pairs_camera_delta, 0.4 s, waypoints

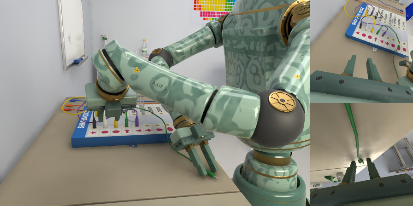R 139 173 679, 37 84 -39, 85 -13 51, 30. L -117 34 665, -20 51 84, 96 -7 27, 30. Base. Camera 359, 1 -97 -26

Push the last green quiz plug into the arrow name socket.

R: position x=+1 y=+3 z=+1 rotation rx=+0.5 ry=+0.5 rz=+0.1 grip=-30 | L: position x=+0 y=+0 z=+0 | base forward=+0 left=+0 turn_left=+0.0
